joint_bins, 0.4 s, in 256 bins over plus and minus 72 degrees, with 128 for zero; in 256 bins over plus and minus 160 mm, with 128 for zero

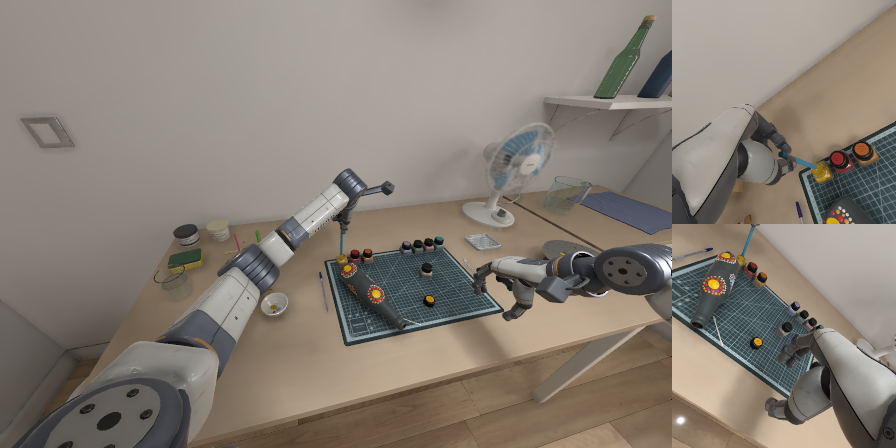R joints 85 36 -80 82 88 -59 -5, 542 -66 150, 1 1 -100, 64 77 2, 50, tips 15 14 124, 24 79 125, 6 79 125, -10 40 66, -21 39 60. L joints 64 36 -40 72 21 -93 58, 597 335 151, 5 2 -100, -69 -72 -5, 0, tips 15 -38 124, 16 -56 125, 7 -44 67, -10 -42 60, -22 -41 54. Torso joints 482. Camera 114 48 543, 70 45 -56, 54 -84 0

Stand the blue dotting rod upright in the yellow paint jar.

128 128 128 128 128 128 128 132 128 128 128 128 128 128 128 128 128 128 128 128 128 128 128 123 128 128 128 126 133 130 0 128 128 128 128 128 128 128 128 128 128 128 128 128 128 128 128
